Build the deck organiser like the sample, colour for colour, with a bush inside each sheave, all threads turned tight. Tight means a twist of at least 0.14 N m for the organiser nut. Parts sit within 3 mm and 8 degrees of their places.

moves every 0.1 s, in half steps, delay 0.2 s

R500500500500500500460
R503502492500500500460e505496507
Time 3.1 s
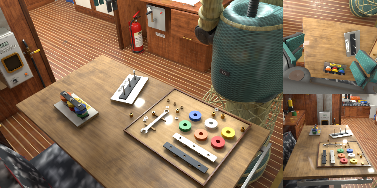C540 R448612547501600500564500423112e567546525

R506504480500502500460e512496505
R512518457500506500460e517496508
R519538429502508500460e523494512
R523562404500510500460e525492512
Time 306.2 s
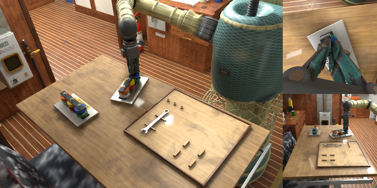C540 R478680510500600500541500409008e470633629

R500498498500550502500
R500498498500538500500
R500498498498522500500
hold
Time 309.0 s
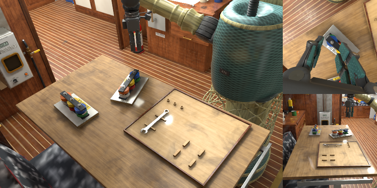C540 R483648515500600500506500400040e474621630

hold
hold
hold
hold
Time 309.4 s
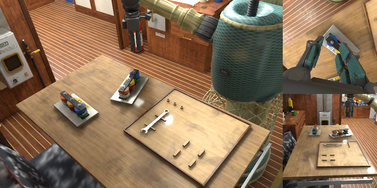C540 R483648515500600500506500400040e474621630

done
